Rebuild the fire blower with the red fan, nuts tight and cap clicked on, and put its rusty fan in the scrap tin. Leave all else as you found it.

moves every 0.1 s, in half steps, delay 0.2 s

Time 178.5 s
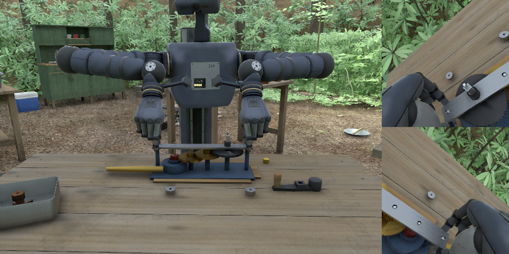C515 R473567447500600500497501400014t515527624i516566625m506545563r490542556l478542551e398509500 L539567445500600501504499600014t515474624i515434625m506455563r490458556l478459551e611516509

R500500500t500498500i500502500r500499500 Lt500502500i500498500
Rt500497500i500503500 Lt500503500i500497500
Rt500495500i500505500m500500501r500500501l500500501 Lt500505500i500494500m500500501r500500501l500500501
Rt500493500i500507500m500499505r500500503l500498504 Lt500506500i500492500m500501505r500500503l500500503
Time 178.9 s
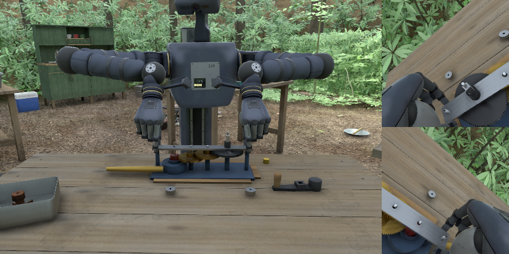C515 R473567448500600500497500400018t515524624i516569626m506545563r490542556l478542551e398509500 L539567445500600500503500600019t514476624i515431625m506455563r490458556l478459551e611516509

Rm500500506r500499503l501498506 Lm500502507r500501503l500501503
Rm500500506r500499506l500499503 Lm500502508r500502507l501502505
Rm500499505l501498503 Lm500500506r500501505l501501503
Rm500499504l501499503 Ll500500503
